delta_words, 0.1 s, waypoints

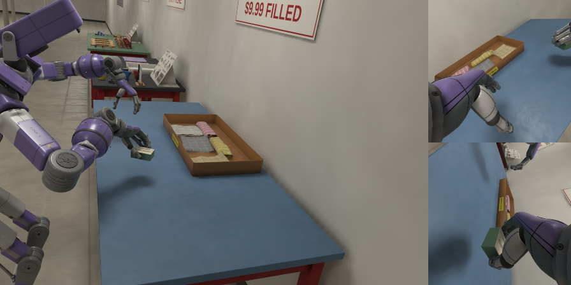R -218 568 1229, 62 78 -2, 12 -7 99, 48, tips 15 13 124, 21 75 125, 4 76 125, -12 72 122. L -369 512 1572, -13 97 -21, -99 -14 -2, 83, tips 15 2 125, 21 -96 125, 4 -96 126, -12 -96 122. Base. Camera 694, 5 37 93, 99 -12 0

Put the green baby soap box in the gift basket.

R left 1 up 1 close 14t499509499i500495499m500497499r500498499 L right 0 open 1t500499500i500501500m500500500r500500500 B525512500
